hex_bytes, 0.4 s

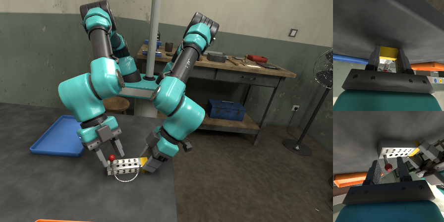R -108 364 410, 46 86 -21, 70 -20 69, 40. L -5 400 444, -49 86 -14, 27 0 -96, 40. Camera 424, 6 45 89, 99 -13 0

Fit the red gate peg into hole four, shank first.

800800800800800800FEF800800800800800800FFF
